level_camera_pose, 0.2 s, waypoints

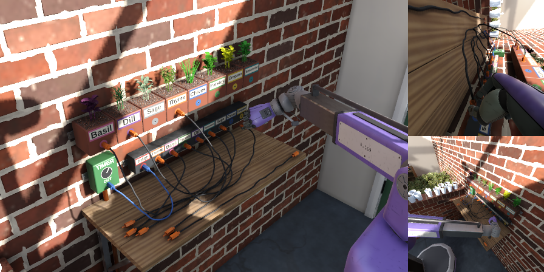R 169 788 1347, -49 67 56, -75 1 -66, 0, tips 15 39 122, 16 61 122, 7 33 70, -8 29 64, -17 31 57. Base. Camera 878, 0 53 85, 100 0 0
R542697587451567556425501434000t500500500i500500500m500500500r500500500l500500500 B500500500

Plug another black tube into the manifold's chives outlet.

R537697591450567555426500433000t505532483i506469487m500499501r500500499l501500501 B500499500
